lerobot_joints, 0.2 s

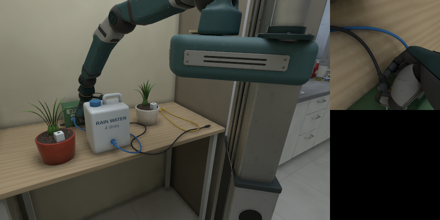R joints 26 94 48 20 -84, 625 -305 35, -9 -62 -78, 59 60 -54, 3, tips 16 31 108, 19 54 109, 7 45 63. Torso joints 894. Base. Camera 87 574 466, 14 -92 -35, -98 -17 4
{"j1.pos": 25.5, "j2.pos": 93.6, "j3.pos": 48.1, "j4.pos": 19.9, "j5.pos": -83.8, "grip.pos": 3, "thumb_x.pos": 15.8, "thumb_y.pos": 31.5, "thumb_z.pos": 107.5, "index_x.pos": 19.0, "index_y.pos": 54.0, "index_z.pos": 109.1, "middle_x.pos": 6.6, "middle_y.pos": 44.8, "middle_z.pos": 62.7, "t1.pos": 894.3, "forward.pos": 0.0, "left.pos": 0.0, "turn_left.pos": 0.0}

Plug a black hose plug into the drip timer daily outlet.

{"j1.pos": 25.8, "j2.pos": 94.6, "j3.pos": 45.2, "j4.pos": 21.8, "j5.pos": -84.1, "grip.pos": 0, "thumb_x.pos": 17.8, "thumb_y.pos": 48.5, "thumb_z.pos": 95.5, "index_x.pos": 25.0, "index_y.pos": 29.0, "index_z.pos": 85.1, "middle_x.pos": 6.5, "middle_y.pos": 44.9, "middle_z.pos": 62.7, "t1.pos": 894.5, "forward.pos": 0.2, "left.pos": 0.0, "turn_left.pos": 0.0}
